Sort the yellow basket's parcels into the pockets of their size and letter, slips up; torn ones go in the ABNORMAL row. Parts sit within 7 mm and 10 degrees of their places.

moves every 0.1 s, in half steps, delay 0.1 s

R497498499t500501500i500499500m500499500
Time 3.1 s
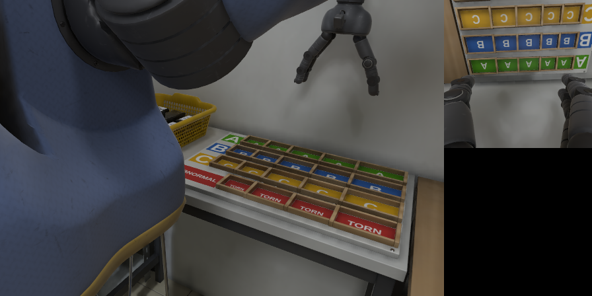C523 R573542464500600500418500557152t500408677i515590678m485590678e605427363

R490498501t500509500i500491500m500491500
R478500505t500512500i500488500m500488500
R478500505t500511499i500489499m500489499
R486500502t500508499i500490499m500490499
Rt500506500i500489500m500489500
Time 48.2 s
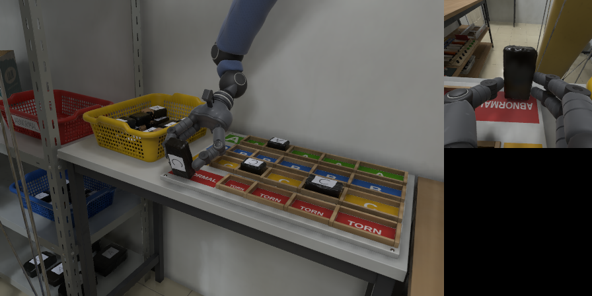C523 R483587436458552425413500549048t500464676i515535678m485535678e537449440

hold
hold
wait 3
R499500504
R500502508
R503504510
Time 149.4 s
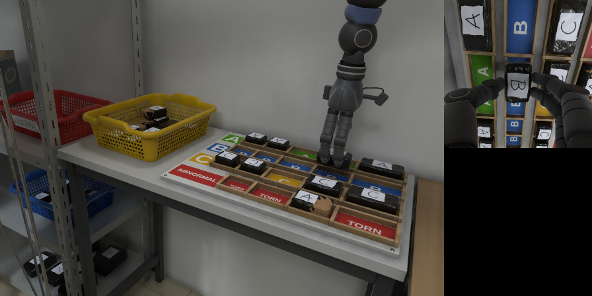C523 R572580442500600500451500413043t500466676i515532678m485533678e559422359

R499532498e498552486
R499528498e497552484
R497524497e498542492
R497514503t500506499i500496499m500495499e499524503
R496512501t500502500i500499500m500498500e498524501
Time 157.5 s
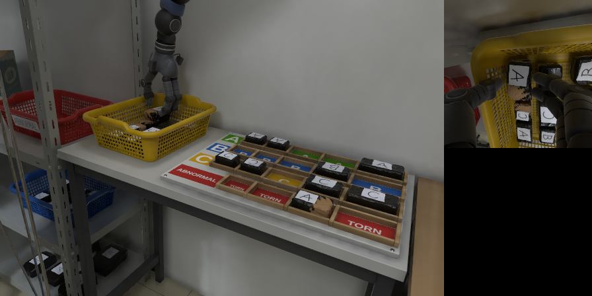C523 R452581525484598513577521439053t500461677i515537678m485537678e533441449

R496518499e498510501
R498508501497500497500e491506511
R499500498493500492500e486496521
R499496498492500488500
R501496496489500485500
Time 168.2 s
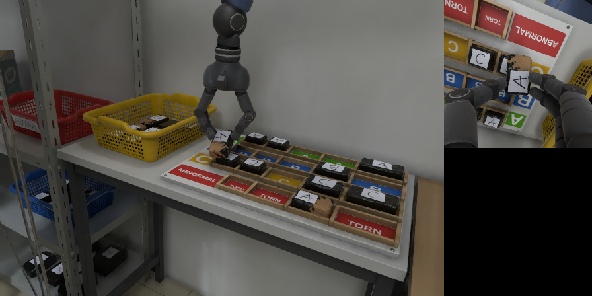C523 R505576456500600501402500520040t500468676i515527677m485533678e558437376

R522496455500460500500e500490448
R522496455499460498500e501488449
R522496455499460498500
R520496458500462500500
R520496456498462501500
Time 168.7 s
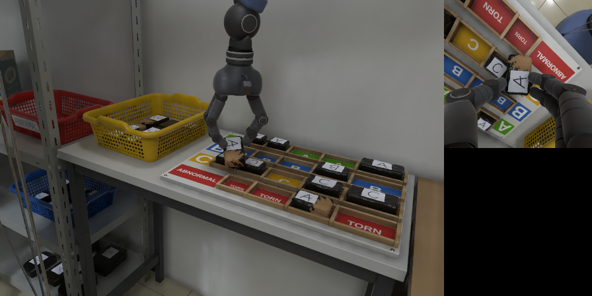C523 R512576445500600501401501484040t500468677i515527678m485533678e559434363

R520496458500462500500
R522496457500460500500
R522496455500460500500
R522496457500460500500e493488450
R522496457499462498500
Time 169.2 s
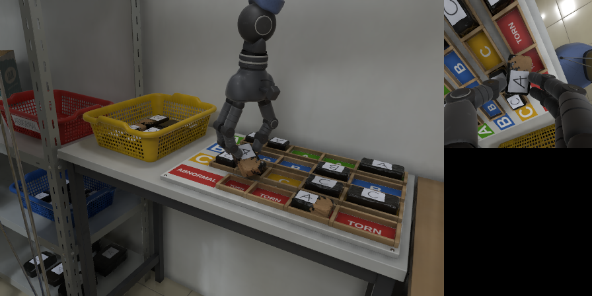C523 R518575433499600501413500450040t500468677i515527678m485533678e558432349

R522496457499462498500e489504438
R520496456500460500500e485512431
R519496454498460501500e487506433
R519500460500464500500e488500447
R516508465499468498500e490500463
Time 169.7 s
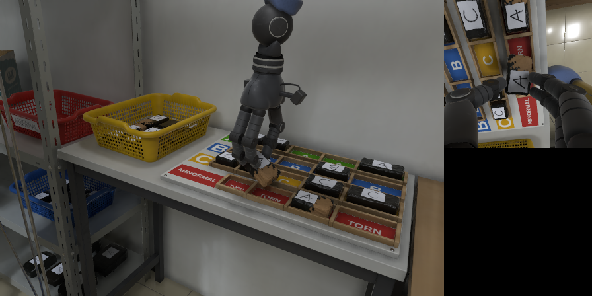C523 R524575422499600500437500423040t500468677i515527678m485533678e555432334

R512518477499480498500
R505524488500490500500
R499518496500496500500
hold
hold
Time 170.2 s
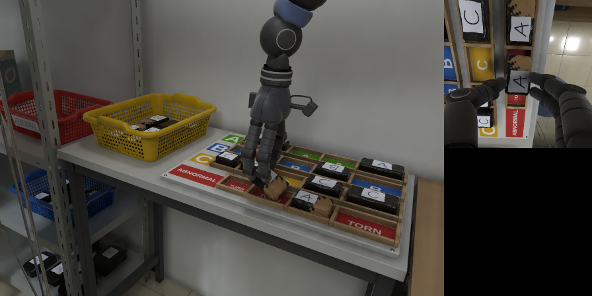C523 R527580416500600500450500413040t500468677i515527678m485533678e554433330

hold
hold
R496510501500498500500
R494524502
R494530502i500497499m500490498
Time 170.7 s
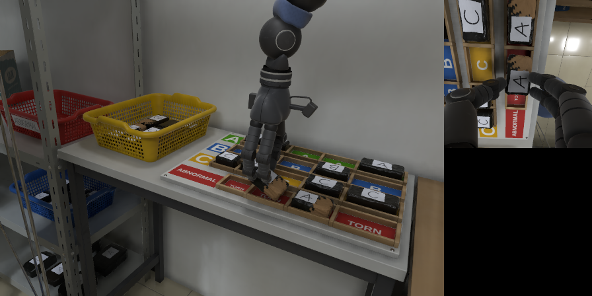C523 R527581416500600500451500413040t500468677i515527678m485533678e554433330

R494528502
R496524499i500497500m500495500
R496530499t500505499i500499501m500498501
R497530499t500503500i500500501m500500501
R497524497t500503499i500500501m500500499
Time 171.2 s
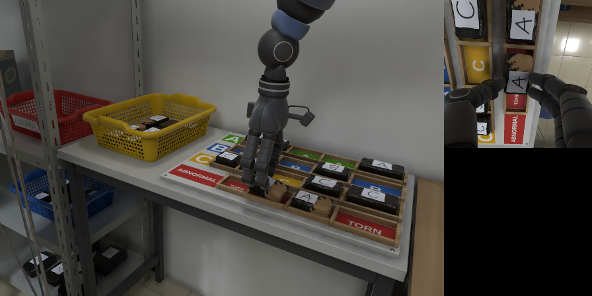C523 R527586417500600499451499413042t500465677i515528676m485530678e555436334

Rt500501499i500499499m500501499
Rt500499499i500500499m500502499
Rt500498500i500502500m500504500
Rt500498500i500505501m500505501
R496498499502498499500t500497500i500508501m500505501
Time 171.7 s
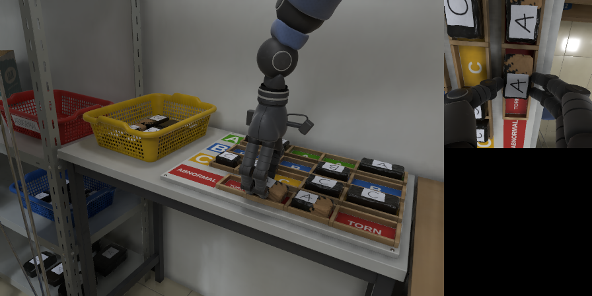C523 R527589417500600500451500413047t500463677i515532677m485533677e555437334

R499496498503498501500i500509502
R503494497506500505500t500499500i500503501
R505494496506502506500
R505494494505500509500
R505494496505500509500
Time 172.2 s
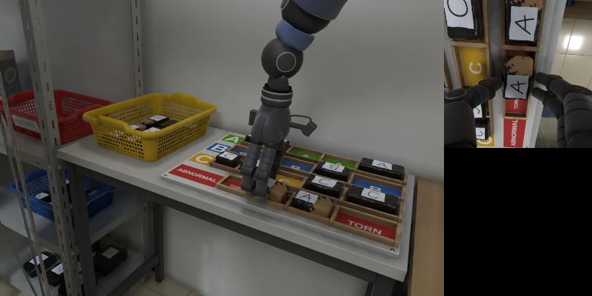C523 R528589416497600503451501413056t500460677i515539679m485537678e553436330

R507494496507500508500
R507494496506500506500
R505494496504500507500
R503496497504500507500
R503496497504502507500
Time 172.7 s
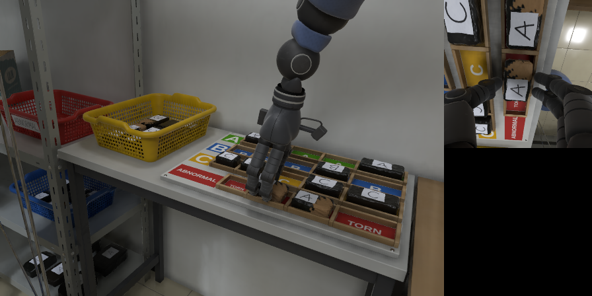C523 R529588415490599507452501412055t500460677i515539679m485538678e552435324

hold
R499496498503500501500
hold
hold
Rt500504500i500495499m500496500
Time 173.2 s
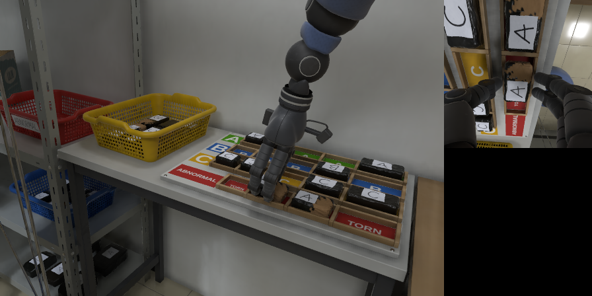C523 R530588415487599510451502413055t500460677i515539679m485538678e551435321

Rt500512500i500487499m500489500
Rt500512500i500487500m500489500
Rt500508500i500498500m500494500
Rt500503498i500499499m500500499
Rt500506497i500496498m500497498
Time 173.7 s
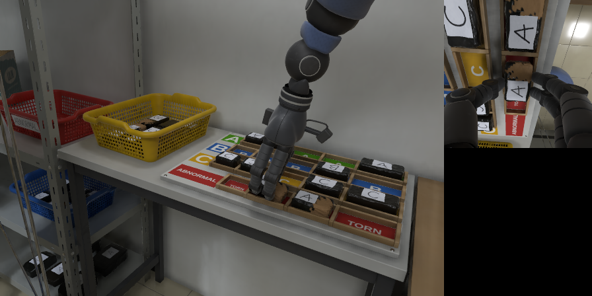C523 R530588415487599510451502413044t500466678i515532679m485532679e551435321

Rt500508497i500493498m500495498
Rt500507498
Rt500508498m500494499
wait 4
R497498499
hold
hold
R501492496497500499500
R505490494
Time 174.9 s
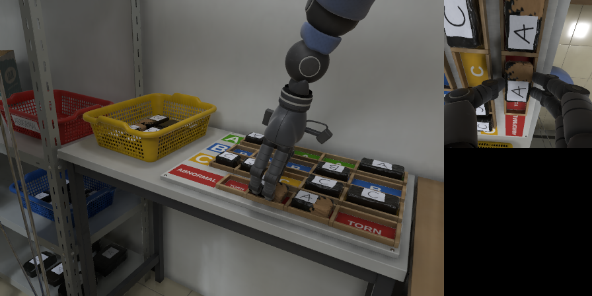C523 R530588415487599510451502413043t500466676i515533678m485532678e551435321

R507492496499500496500
R503496497498500494500e503494510
R499498498496500493500e505498517
R498498501496500493500
R496500501496500495500
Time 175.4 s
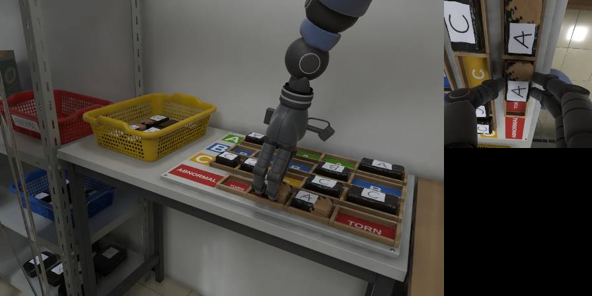C523 R532587414490599507451502413043t500466676i515533678m485532678e551434323

R494500502496500495500
R494500500496500495500
R496500499496500495500
R496500499496500495500
R494500502496500495500
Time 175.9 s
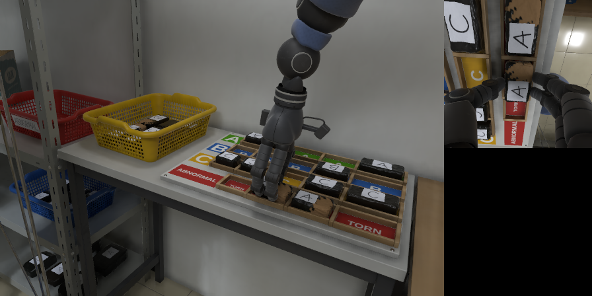C523 R532588414494600504451501413043t500466676i515533678m485532678e552435326

R494500502496500495500
R496500501496500495500
R496500499496500495500
Rt500506499i500495499m500495499
Rt500502500i500498500m500498500
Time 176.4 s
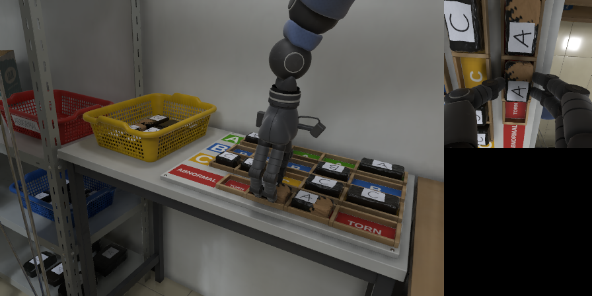C523 R531589414499600501451500413043t500466676i515533678m485532678e553436330

R498498501499500498500t500499500i500501500m500501500
Rt500498500i500502500m500502500
Rt500497500i500504500m500504500
Ri500503500m500503500
hold
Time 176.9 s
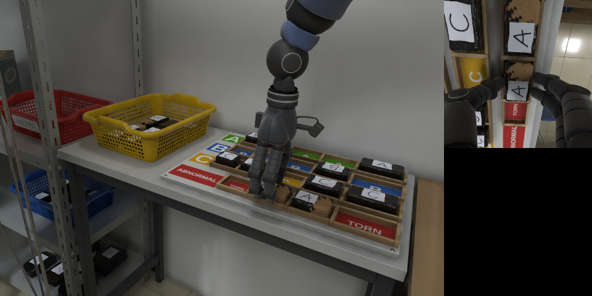C523 R531589414500600500451500413048t500464677i515535678m485535678e554436331

R497494499
R497480499t500499500
R494462502499502498500t500503500i500497500m500497500
R483446512499508498500t500504499i500497499
R465442523500516500500t500502500i500497500
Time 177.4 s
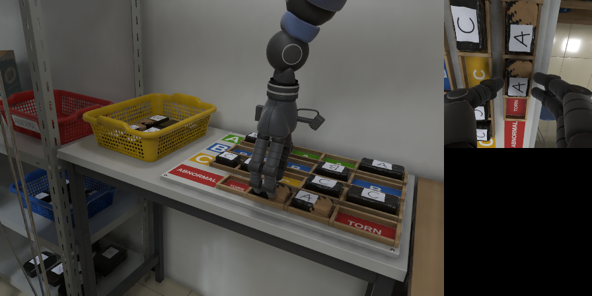C523 R531584414500600500450501413049t500464677i515536678m485535678e553435329

R447454538498526501500t500503500i500498500m500498500e511494534
R433470548498534501500t500500501m500499500e516498564
R425480555498538501500
R423480556500538500500t500499500
R424482553500538500500
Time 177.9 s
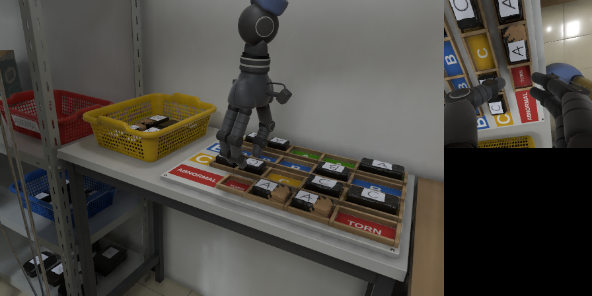C523 R516575426500600500429500430045t500465677i515533678m485533678e556433340

R424480551500538500500e510512579
R424480553500538500500e509508587
R424480553500538500500e505510589
R425480555500538500500e502508594
R424482553498538501500
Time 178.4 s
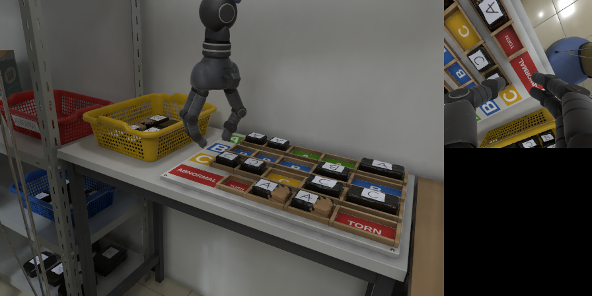C523 R497571440501600500409501458045t500465677i515533678m485533678e559436363

R424484553500538500500
R424486553500538500500
R424490551500538500500e484518597
R424494553500538500500e481514600
R424498553501538502500e476516596
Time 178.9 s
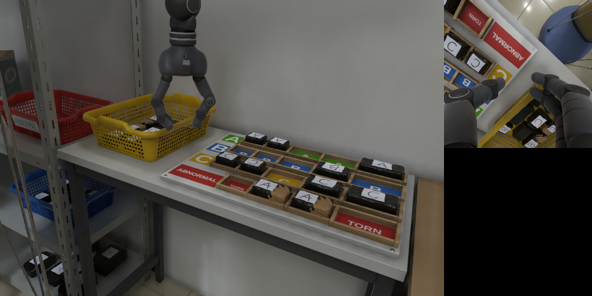C523 R478568454501600500400501491045t500465677i515533678m485533678e557440391

R424500553500538500500
R424500553500538500500
R425500555500538500500
R426500553500538500500e464520585
R426500551500538500500e459498595
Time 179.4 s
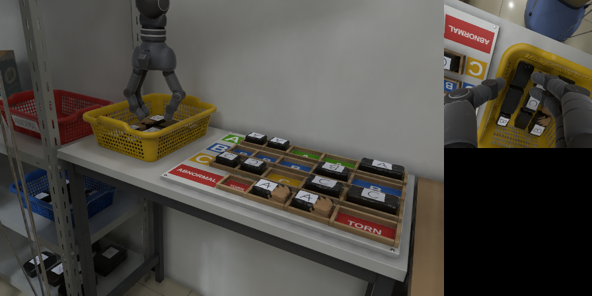C523 R459569468500600500403500526045t500465677i515533678m485533678e548445418

R431500549500534500500e460480592
R440500544500530500500e463488575
R453498531501522502500e474500544
R468498518501516502500
R484498509
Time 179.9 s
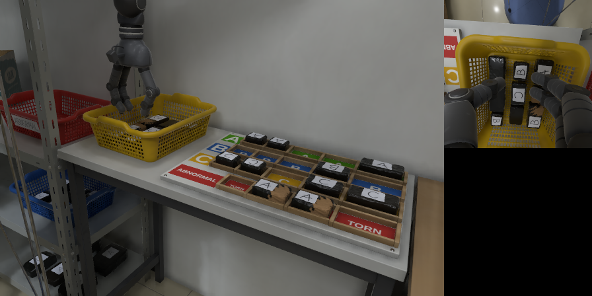C523 R444569479500600500414500550045t500465677i515533678m485533678e537444441

R492498502502502499500
hold
hold
R498512501
R498530501
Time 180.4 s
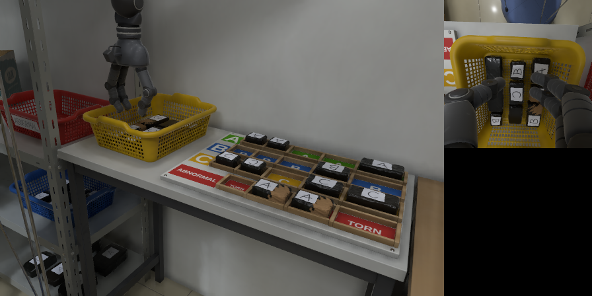C523 R443569480500600500415499552045t500465677i515533678m485533678e536445443

R499550498
R499562498
R499560498e495540491
R497550499
R496538499502502499500
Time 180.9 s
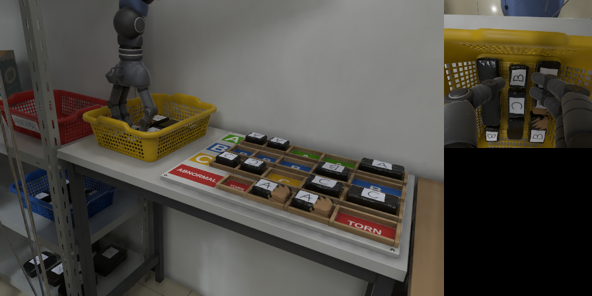C523 R443583480500600500415500552045t500465677i515533678m485533678e535454442

R497532499
R497526499
R497522499t500505500i500496500m500496500
R497512499i500490500m500490500
R498504501t500505500i500495500m500495500
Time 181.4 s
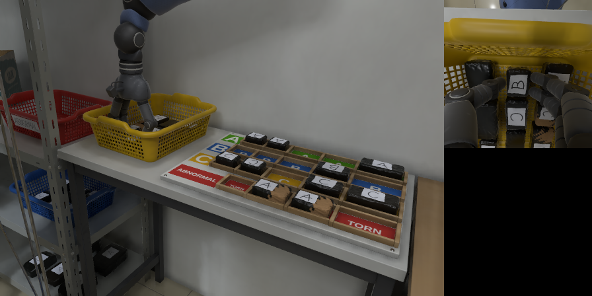C523 R443591480500600500415499553041t500467677i515531678m485532678e534460440

Rt500503499i500500499m500499499
Rt500507498i500499499m500499499
Rt500509497i500496498m500496498
Ri500494499m500494499
R497496499t500508498
R497480499
R497458499499498498500
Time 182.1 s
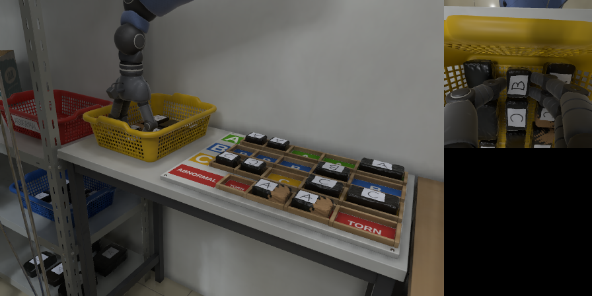C523 R443591480500600501415499553040t500469676i515531678m485531678e534461440

R498428501499494498500e509448510
R498410501500486500500e511430509
R506406500500476500500
R518414497498466501500
R539434492498462501500
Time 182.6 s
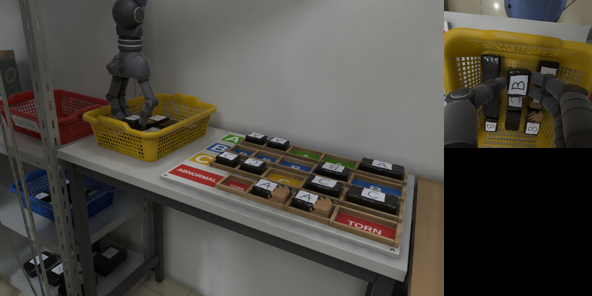C523 R444574480500600501410499544040t500469676i515531678m485531678e536447442

R555458489499460498500
R571480486499460498500
R579492486500460500500e542470422
R584500482498462501500e543474415
R585498484499462498500e539478417
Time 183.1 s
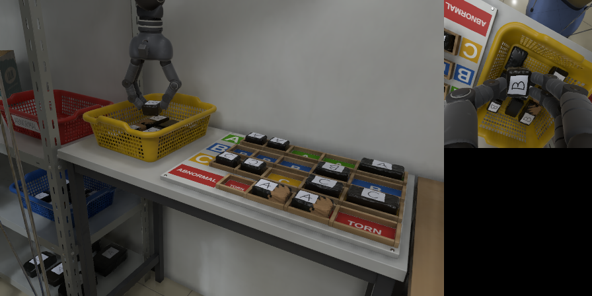C523 R459564477500600501400500510040t500469676i515531678m485531678e546436428

R585498484499462498500e535478418
R585502484499460498500e531482419
R585502484500460500500e530482415
R587500483502462499500e524482417
R587502483501462497500
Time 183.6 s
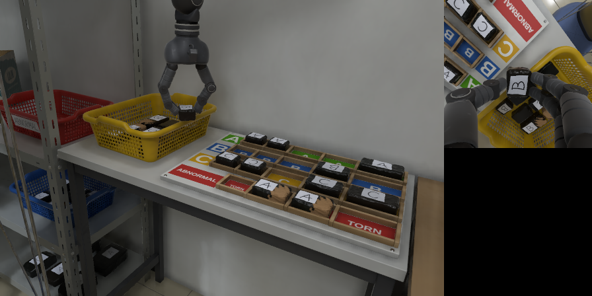C523 R482565472500600500403500475040t500469676i515531678m485531678e554430408

R587506483499460498500
R586510486499460498500
R585514484500462500500e510496438
R584518482500462500500e510494440
R586518481501460497500e508494445
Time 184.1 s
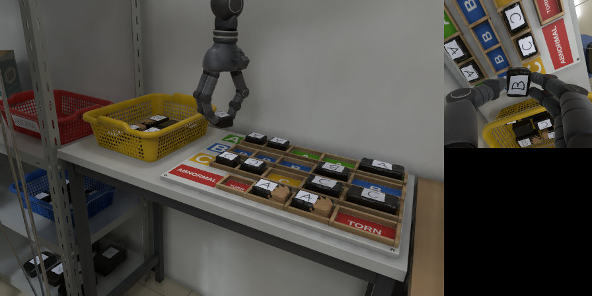C523 R506568468500600500418500443040t500469676i515531678m485531678e558427390

R585520484501460497500e508494451
R583518484501462497500e505502455
R577522486500464500500e503526451
R569526487500468500500e503530455
R544532488499480498500
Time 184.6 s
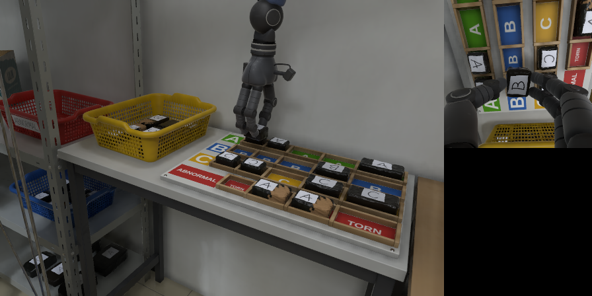C523 R528573464500600501442501418040t500469676i515531678m485531678e559428378

R520528496501490497500
R501516502
R496504501
hold
hold
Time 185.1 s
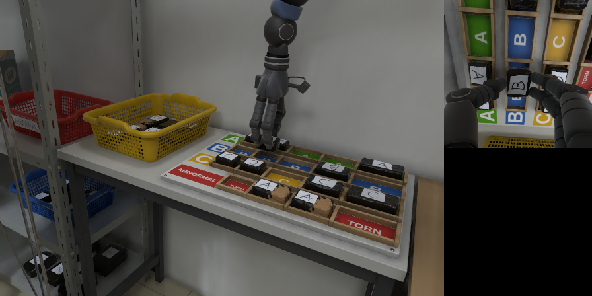C523 R535580463501600501451501413040t500469676i515531678m485531678e559432376

R497510499
R497524499
R497530499
R497526499i500493498m500493498
R496522501500500500500
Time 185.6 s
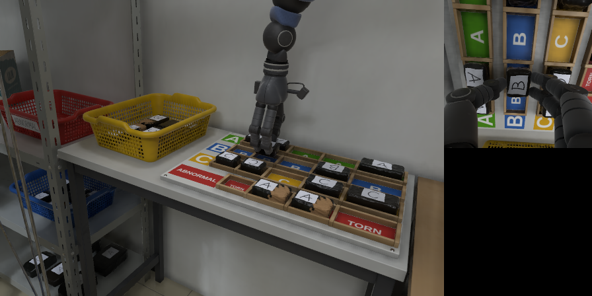C523 R535584462501600501451501413040t500469676i515531678m485531678e559434377

R496518499t500506499i500495499m500495499
R497512499t500502500i500499500m500499500
Rt500499500i500501500m500501500
Rt500498500i500503500m500503500
Rt500497499i500504500m500504500
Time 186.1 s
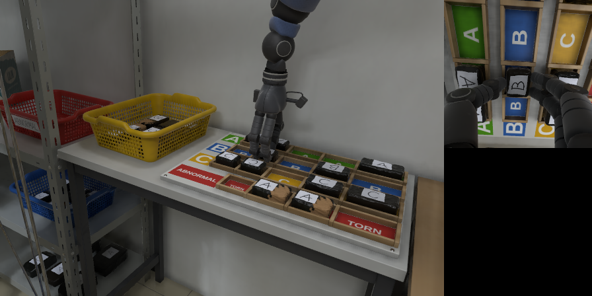C523 R535589462500600501451501413041t500467677i515531678m485532678e558437378

hold
Rt500498500
R497494499
R497480499
R496462501
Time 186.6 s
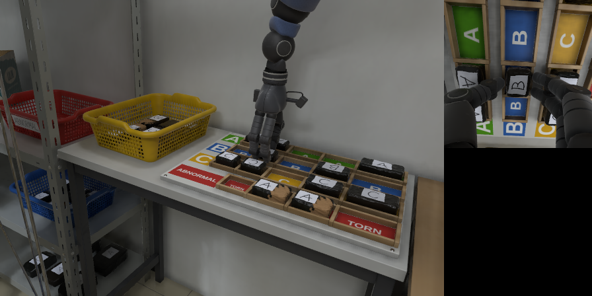C523 R535589462500600501451501413049t500464677i515535678m485535678e558437378

R483446507500508500500e503476495
R468442510500516500500e501476504
R450452520500526500500e500484519
R436466524498532501500e498500532
R431476528498536501500e496510539
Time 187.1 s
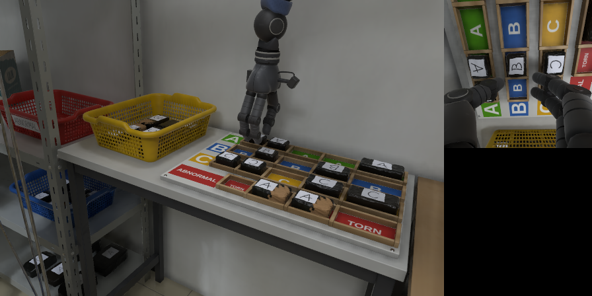C523 R527577465500600501439501421049t500464677i515535678m485535678e559431378

R429476529498538501500e496510539
R429476527500538500500e494506542
R428478525500536500500e494506542
R429476527500536500500e493506544
R429478529498538501500e492506549
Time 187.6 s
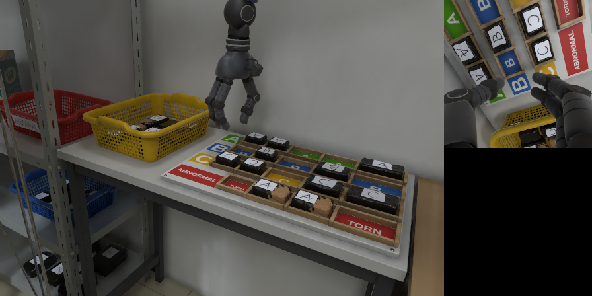C523 R510571473501600501416501445049t500464677i515535678m485535678e558433389

R431484526498538501500
R429486529500536500500
R429490527500536500500
R429492527500538500500
R429496529501538502500e483514553
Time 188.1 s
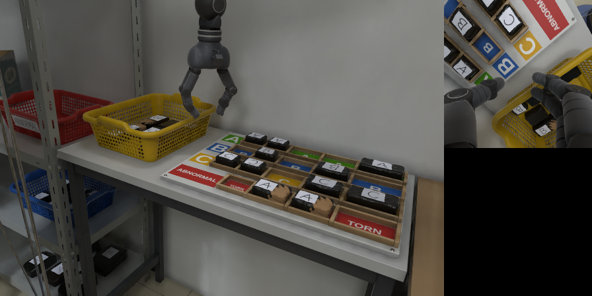C523 R492568480501600500403501476049t500464677i515535678m485535678e555436403

R431500526500536500500
R431500526500536500500
R429500527500538500500
R429498529500538500500
R431500526500536500500
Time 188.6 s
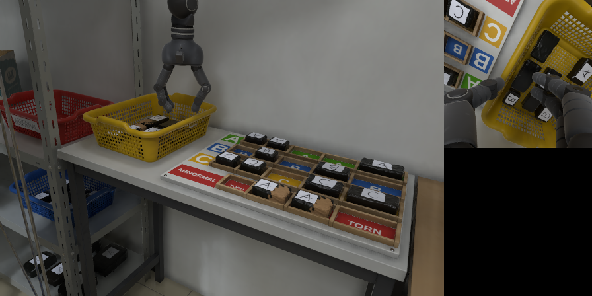C523 R474568487500600500401500510049t500464677i515535678m485535678e549440419

R431500526500536500500e471520555
R431500526500536500500e473518553
R434500525500534500500e472514551
R443500520500530500500e473502548
R457498516500522500500e480484542
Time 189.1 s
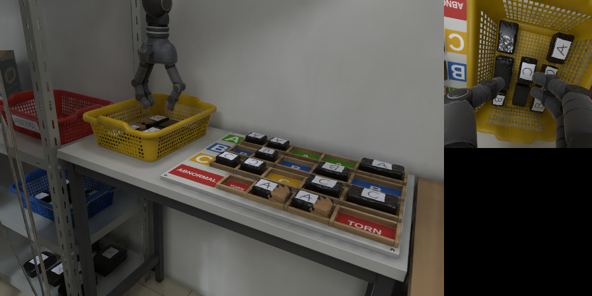C523 R457569494500600500409500541049t500464677i515535678m485536678e541445435

R472498511500514500500e486482529
R485498507e495490512
R494498502500502500500e502496499
Re505500494
hold
